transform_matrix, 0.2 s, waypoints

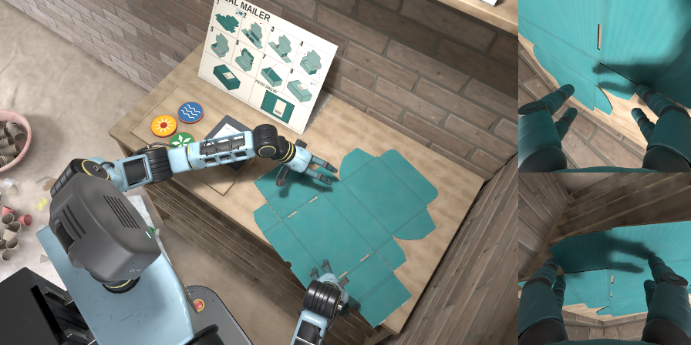R 438 -204 821, 43 9 -90, 5 99 12, 112, tips 19 -67 131, 19 66 131, -19 66 131, -19 -66 131. L 620 72 849, 54 -44 -72, -7 82 -56, 80, tips 19 48 131, 19 -48 131, -19 -48 131, -19 48 131. Base. Camera 117 -311 1989, 28 38 -88, 79 -61 -1
right matrix: -0.903 0.050 0.427 0.438 0.095 0.992 0.086 -0.204 -0.420 0.118 -0.900 0.821; gripper: 0.112; thumb: 0.019 -0.067 0.131; index: 0.019 0.066 0.131; middle: -0.019 0.066 0.131; ring: -0.019 -0.066 0.131
left matrix: -0.841 -0.074 0.537 0.620 -0.354 0.824 -0.442 0.072 -0.410 -0.561 -0.719 0.849; gripper: 0.080; thumb: 0.019 0.048 0.131; index: 0.019 -0.048 0.131; middle: -0.019 -0.048 0.131; ring: -0.019 0.048 0.131
base: 0.000 0.000 0.000

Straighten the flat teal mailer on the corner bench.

right matrix: -0.908 -0.037 0.418 0.428 0.016 0.992 0.124 -0.216 -0.419 0.119 -0.900 0.821; thumb: 0.019 -0.065 0.131
left matrix: -0.861 -0.106 0.497 0.584 -0.386 0.774 -0.502 0.076 -0.331 -0.624 -0.707 0.848; gripper: 0.082; thumb: 0.020 0.050 0.131
